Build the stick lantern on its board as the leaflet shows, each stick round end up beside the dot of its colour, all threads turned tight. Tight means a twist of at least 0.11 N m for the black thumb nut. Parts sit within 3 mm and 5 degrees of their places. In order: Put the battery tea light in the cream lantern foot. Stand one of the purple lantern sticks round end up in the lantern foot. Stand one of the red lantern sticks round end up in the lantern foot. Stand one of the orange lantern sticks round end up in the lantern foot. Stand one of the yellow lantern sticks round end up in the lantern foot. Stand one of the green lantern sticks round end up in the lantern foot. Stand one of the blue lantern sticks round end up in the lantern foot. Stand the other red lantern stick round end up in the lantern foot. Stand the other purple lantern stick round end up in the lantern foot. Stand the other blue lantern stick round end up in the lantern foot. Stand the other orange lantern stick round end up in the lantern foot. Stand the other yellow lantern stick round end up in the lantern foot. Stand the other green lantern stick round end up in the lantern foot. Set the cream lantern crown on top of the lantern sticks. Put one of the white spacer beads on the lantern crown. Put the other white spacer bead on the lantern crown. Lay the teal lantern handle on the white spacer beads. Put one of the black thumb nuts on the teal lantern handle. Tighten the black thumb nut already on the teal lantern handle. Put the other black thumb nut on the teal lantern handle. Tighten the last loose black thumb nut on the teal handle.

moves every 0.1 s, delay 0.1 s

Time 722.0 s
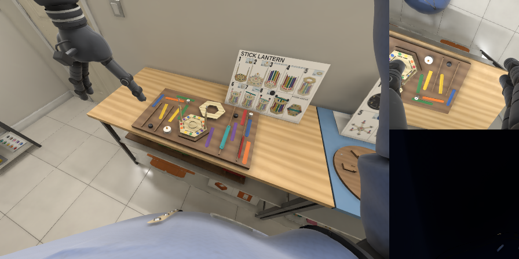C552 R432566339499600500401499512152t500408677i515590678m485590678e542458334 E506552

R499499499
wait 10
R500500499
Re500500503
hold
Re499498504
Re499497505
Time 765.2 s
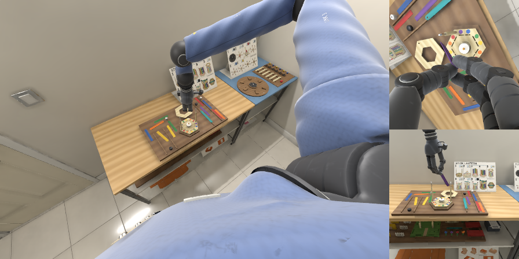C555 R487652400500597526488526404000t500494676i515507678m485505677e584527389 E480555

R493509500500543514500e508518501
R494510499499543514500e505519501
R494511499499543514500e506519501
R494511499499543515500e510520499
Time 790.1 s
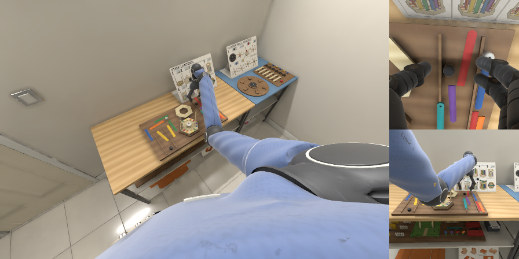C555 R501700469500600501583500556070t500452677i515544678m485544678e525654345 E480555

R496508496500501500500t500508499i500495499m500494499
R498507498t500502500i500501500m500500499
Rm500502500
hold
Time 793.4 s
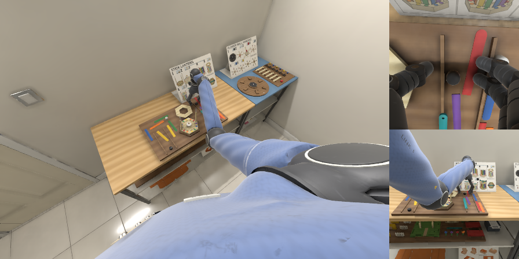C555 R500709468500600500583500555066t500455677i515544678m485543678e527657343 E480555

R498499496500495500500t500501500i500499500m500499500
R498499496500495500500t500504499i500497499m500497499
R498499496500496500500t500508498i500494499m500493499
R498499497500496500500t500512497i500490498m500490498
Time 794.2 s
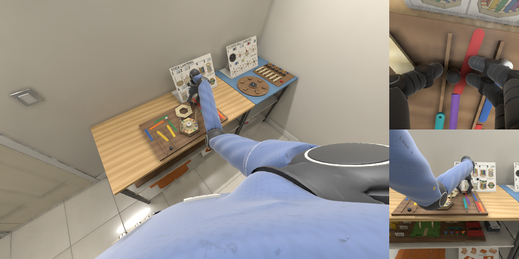C555 R499709467500600501577500564039t500470675i515532677m485531677e526657342 E480555

R500491499
hold
hold
hold
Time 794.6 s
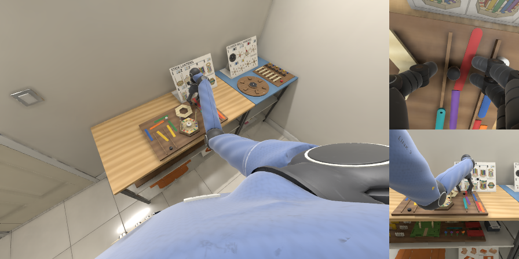C555 R500706467500600501577500564054t500461677i515537678m485538678e526657342 E480555

R499495499t500504500i500496500m500496500
R499491499t500512500i500488500m500488500
R500488500500501500500t500512500
R501487502499503500500t500512500i500488500m500488500
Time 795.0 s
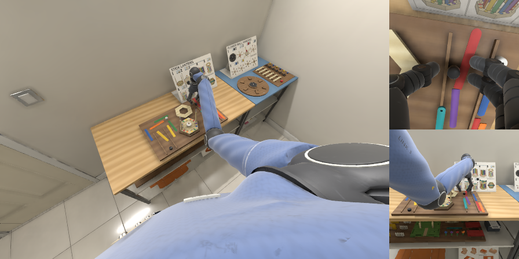C555 R499704467500600501577500563041t500468677i515531678m485531678e525657342 E480555

R502487508499506500500t500513500i500488500m500488500
R504487514500509499500t500511500i500488500m500488500
R506491517500511499500t500503499i500498500m500498500
R506497516499510499500t500503500i500498500m500498500
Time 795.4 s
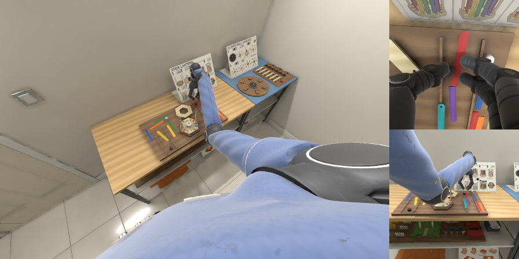C555 R501700471500600499584500555013t500482677i515517678m485518678e525653346 E480555

R504503511500507500500t500503499i500498499m500498499
R502508504500504500500t500508497i500494498m500494498
R500508500t500501500i500499500m500499500
R499505500t500503499i500497499m500497499
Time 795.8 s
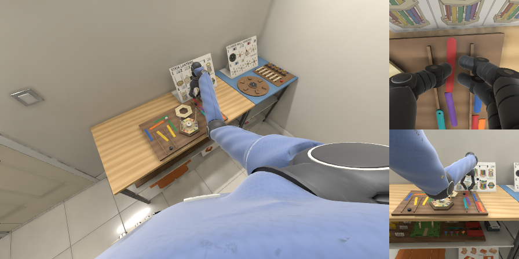C555 R503702476501600498588501547005t500487675i515515677m485515677e528649351 E480555

R499503499501500500500t500497502i500500501m500500501
Rt500501500i500499500m500499500
Rt500498501i500500501m500500501
hold
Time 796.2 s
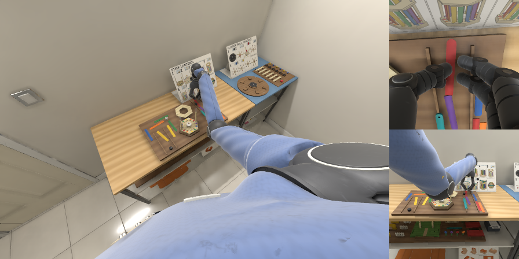C555 R503704476501600498588500547006t500486676i515514677m485514677e528650351 E480555

Rt500498501
R499499498
R498501497
R498503498
R499503498
R500503499
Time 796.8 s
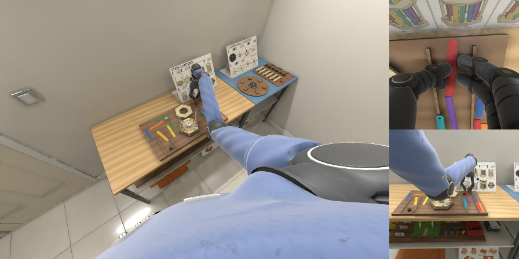C555 R502705476500600499588500547008t500484677i515514678m485514678e528650350 E480555

R499504499
R499504498
R500504498
R500504499
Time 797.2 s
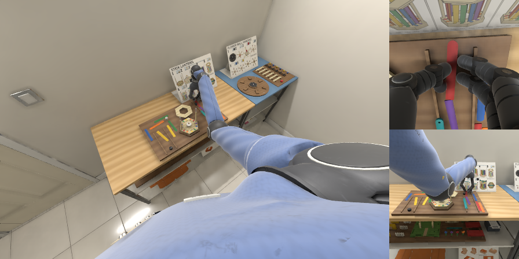C555 R502708476501600498588500547008t500484677i515514678m485514678e529650350 E480555

R500504499
R500498499
hold
R499498499
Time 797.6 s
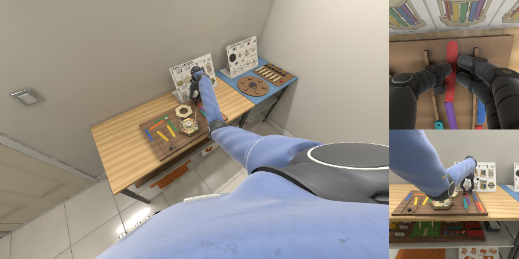C555 R502709476500600498588500547007t500484677i515514678m485514678e529650350 E480555

hold
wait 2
Rt500502500i500499500m500499500
Rt500505500i500495500m500495500
Rt500505500
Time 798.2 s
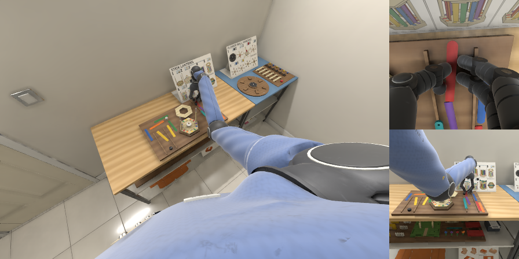C555 R502709476500600499588500547006t500485677i515514678m485514678e529650350 E480555

Rt500505500i500495500m500495500
Rt500501500i500499500m500499500
R499496498t500504498i500497499m500497499
R499493498t500507497i500495498m500495498
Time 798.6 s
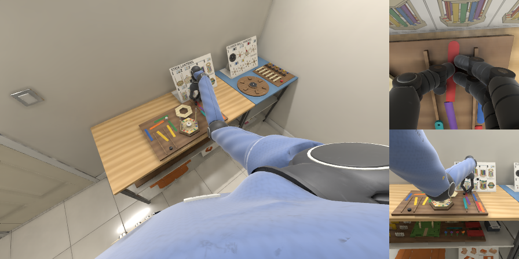C555 R502709476500600499588500547000t500490677i515509678m485509678e529650350 E480555

R500488499t500508497i500494498m500494498
R500484499
R499486499
Rt500505498i500496498
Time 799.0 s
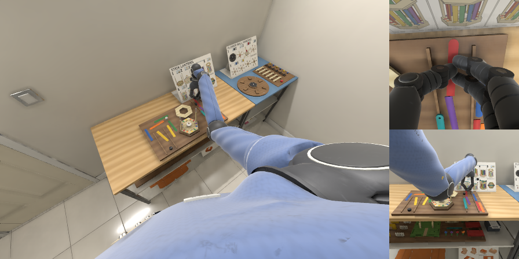C555 R502704476500600499588500547000t500494675i515507677m485507677e528650350 E480555

Rm500496498
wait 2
Rt500502499i500498499m500498499
Rt500497500i500503500m500503500
Rt500491501i500507501m500507501
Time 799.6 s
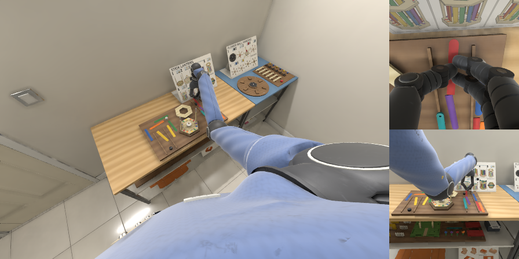C555 R502703476500600499588500547000t500494675i515507677m485507677e528650350 E480555

Rt500491501i500508501m500508501
Ri500506501m500506501
hold
R500499498
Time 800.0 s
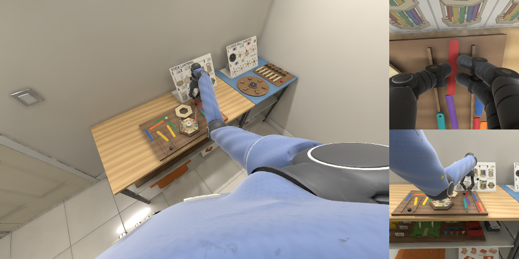C555 R502703476500600499588500547007t500485676i515514678m485514678e528650350 E480555

R501500499
R501502499
R500503499
R500504499
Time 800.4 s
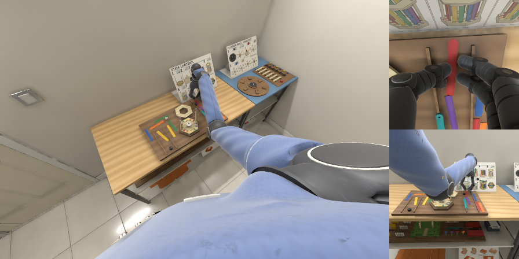C555 R502705476500600498588500547007t500484676i515515678m485515678e528650350 E480555

R500504499
R500504498
R500504498
R499504498
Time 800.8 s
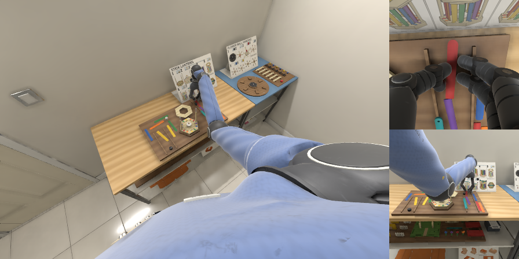C555 R503707476500600498588500547007t500484676i515515678m485515678e529650350 E480555

R499504499
R500504499
R500503499
R500498498
